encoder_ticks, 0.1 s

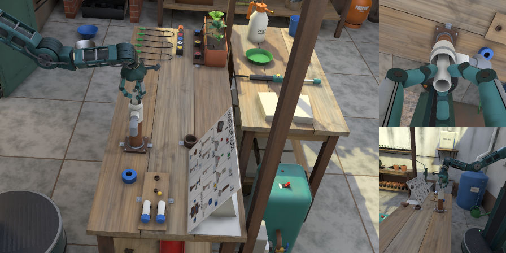R joints 17 48 53 40 -89 108, 641 -92 275, 2 3 -100, -53 -85 -3, 18, tips 0 -17 151, 15 9 150, -15 9 150. Torso joints 832. Base. Camera 411 -1399 1253, 26 72 -65, 96 -28 7
2241,2599,2652,2505,1039,3282,18,0,-17,151,15,9,150,-15,9,150,832,0,0,2048

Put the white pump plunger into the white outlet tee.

2241,2595,2629,2507,1060,3263,3,0,-11,148,7,5,146,-7,5,146,832,0,0,2048
